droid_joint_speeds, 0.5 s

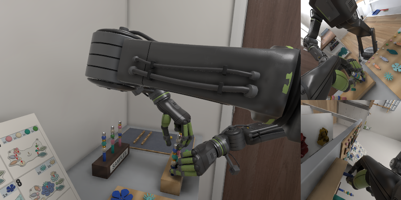R joints 70 -2 -103 67 -15 24 6, 428 279 70, 46 81 -37, -87 50 1, 0, tips 15 37 124, 16 57 125, 7 45 63, -10 43 56, -22 42 51. L joints 100 52 -110 82 133 -91 -107, 433 281 153, -1 1 -100, 67 75 0, 22, tips 15 -29 124, 23 -66 125, 6 -66 125, -10 -40 62, -21 -40 56. Torso joints 472. Base. Camera -65 479 404, 95 -22 -21, -22 -97 3

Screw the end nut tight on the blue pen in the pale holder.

[-0.01, 0.00, 0.00, -0.01, 0.00, 0.01, -0.01, 1.00, 0.000, 0.000, 0.000, 0.000, 0.000, 0.000, 0.000, 0.000, 0.000, 0.000, 0.000, 0.000, 0.000, 0.000, 0.000, 0.23, 0.61, -0.16, 0.75, -0.41, 1.15, 1.81, 0.78, 0.000, 0.000, 0.000, 0.000, 0.000, 0.000, 0.000, 0.002, 0.000, 0.000, 0.001, 0.002, -0.001, 0.001, 0.002, 0.002, 0.000, 0.000, 0.000]
